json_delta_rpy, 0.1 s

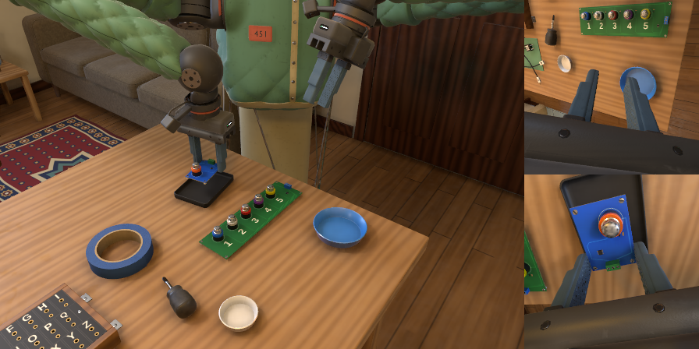R 571 -141 59, -2 0 -100, -42 -91 1, 49. L 639 72 241, 28 -38 -88, -55 69 -47, 30. Camera 1310 -2 556, -81 -3 -58, -3 100 -1

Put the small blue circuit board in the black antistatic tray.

{"right": {"position": {"x": -1.2, "y": -0.2, "z": -3.7}, "grip": 0.36}, "left": {"position": {"x": -0.6, "y": 0.0, "z": 0.5}}}
